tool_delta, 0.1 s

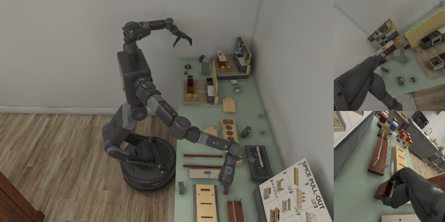R 291 1255 704, 0 100 1, -36 1 -93, 29, tips 15 16 124, 15 77 125, 6 43 73, -10 40 65, -21 39 59. L 94 1053 1874, 0 100 0, -99 0 -12, 96, tips 15 26 115, 21 -119 116, 4 -120 117, -12 -119 114, -29 -116 93. Base. Camera 2124, -2 69 72, 100 3 0

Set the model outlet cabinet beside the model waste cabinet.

R500500500500500500484t501517497i502483497m501500498r500500498l501500497 L500500500500500500500t500500500i500500499l500500500 B500500500
